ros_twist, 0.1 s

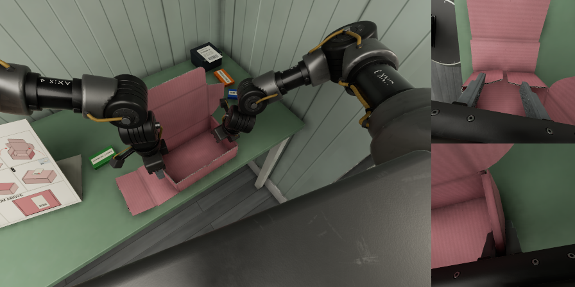R 529 -199 28, 41 11 -90, 26 -97 0, 9. L 440 49 104, 3 3 -100, 100 7 4, 60. Base. Head -20 58. Camera 112 -23 685, 50 -18 -85, -35 -94 0

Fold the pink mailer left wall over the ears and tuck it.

right_twist: {linear: {x: 0.000, y: 0.000, z: 0.000}, angular: {x: 0.00, y: 0.00, z: 0.00}}
right_gripper: {position: 0.007}
left_twist: {linear: {x: -0.027, y: 0.126, z: 0.022}, angular: {x: 0.37, y: -0.29, z: -1.56}}
left_gripper: {position: 0.060}
cmd_vel: {linear: {x: 0.000, y: 0.000}, angular: {z: 0.00}}
head: {pan: 0.00, tilt: 0.00}
